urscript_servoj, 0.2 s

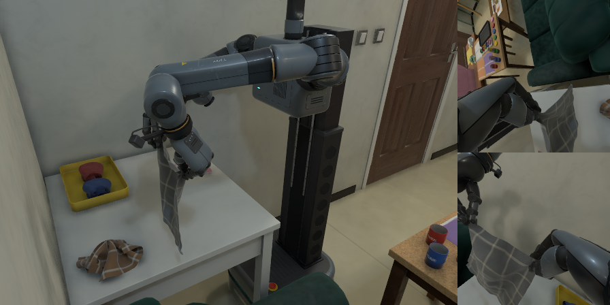R joints 59 37 -63 113 20 -69 83, 592 80 1066, 25 29 -92, 94 14 30, 0, tips 14 44 123, 24 50 125, 6 52 127, -13 48 121. L joints 98 63 -98 72 128 -101 143, 597 281 1070, -4 -63 -78, 60 -63 48, 0, tips 14 -43 123, 24 -50 125, 6 -50 126, -13 -48 121. Torso joints 686. Base. Camera 861 925 1477, -46 -76 -46, -86 51 0
servoj([1.0364, 0.6447, -1.1055, 1.9694, 0.3489, -1.2122, 1.4569]) # right
rq_move(255) # right
set_thumb([0.014, 0.044, 0.123]) # right
set_index([0.024, 0.050, 0.125]) # right
set_middle([0.006, 0.052, 0.127]) # right
set_ring([-0.013, 0.048, 0.121]) # right
servoj([1.7063, 1.1013, -1.7116, 1.2503, 2.2262, -1.7545, 2.4930]) # left
rq_move(255) # left
set_thumb([0.014, -0.043, 0.123]) # left
set_index([0.024, -0.050, 0.125]) # left
set_middle([0.006, -0.050, 0.126]) # left
set_ring([-0.013, -0.048, 0.121]) # left
set_torso([0.686])
set_base([0.000, 0.000, 0.0000])

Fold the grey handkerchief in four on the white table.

servoj([1.0369, 0.6446, -1.1056, 1.9689, 0.3500, -1.2126, 1.4563]) # right
rq_move(254) # right
set_thumb([0.022, 0.079, 0.102]) # right
set_index([0.022, 0.027, 0.113]) # right
set_middle([0.006, 0.037, 0.118]) # right
servoj([1.7061, 1.1000, -1.7115, 1.2489, 2.2259, -1.7551, 2.4921]) # left
set_thumb([0.023, -0.079, 0.102]) # left
set_index([0.022, -0.026, 0.112]) # left
set_middle([0.006, -0.036, 0.118]) # left
set_base([0.000, 0.000, 0.0002])
